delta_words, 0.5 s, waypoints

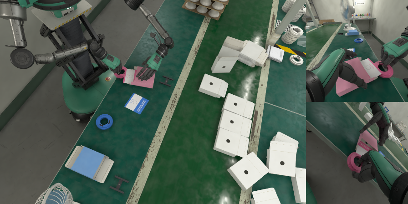R -163 1024 815, 0 100 0, 98 0 -21, 7, tips 15 31 124, 16 63 125, 6 44 71, -10 40 63, -21 39 57. L -9 970 781, -62 78 -2, 20 19 96, 96, tips 15 12 123, 21 -104 125, 4 -106 125, -12 -107 122, -28 -104 102. Base. Camera 1039, 5 86 50, 100 -6 0

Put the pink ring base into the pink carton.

R right 0 close 7t501509498i501490497m500500495r500500495l500500496 L right 13 down 7 near 9 ccw 2 tipright 23 close 1t500513493i500483491m500487493r500488492l500488491 B500500500
